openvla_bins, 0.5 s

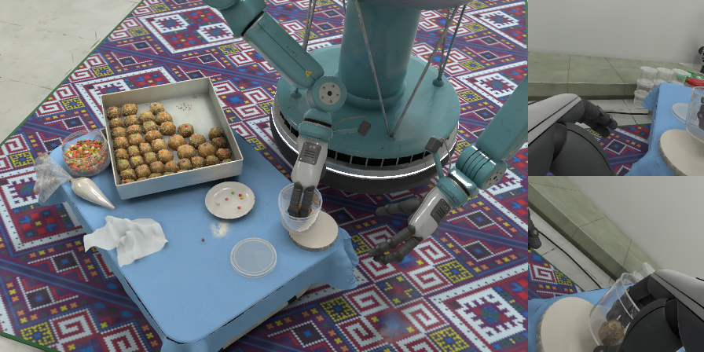R 80 63 1053, -6 79 61, -37 55 -75, 31, tips 15 24 124, 21 69 125, 4 70 125. L 222 107 1034, -74 32 59, 24 -69 68, 92, tips 15 7 124, 21 -100 125, 4 -100 125. Camera 851, 2 -70 -72

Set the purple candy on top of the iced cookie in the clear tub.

140 129 139 113 80 84 42 128 128 128 128 128 128 128 128 128 128 128 128 128 128 128 244 128 128 128 128 128 128 128 128 128
